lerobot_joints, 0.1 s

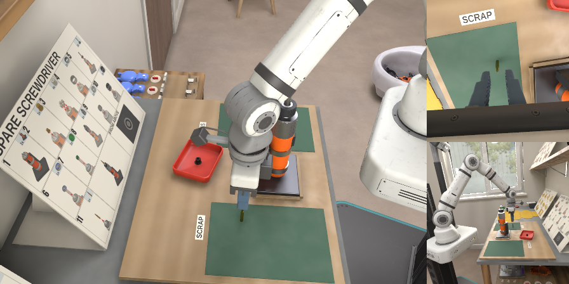R joints -55 32 105 0 43 38, 363 426 93, 0 0 -100, 29 -96 0, 22. Torso joints 450. Camera 201 911 734, 31 -65 -70, -90 -43 1
{"j1.pos": -54.5, "j2.pos": 31.8, "j3.pos": 105.0, "j4.pos": 0.0, "j5.pos": 43.3, "j6.pos": 37.6, "grip.pos": 20, "t1.pos": 449.7}

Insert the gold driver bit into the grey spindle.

{"j1.pos": -54.6, "j2.pos": 33.4, "j3.pos": 105.5, "j4.pos": 0.0, "j5.pos": 41.2, "j6.pos": 41.1, "grip.pos": 20, "t1.pos": 449.6}
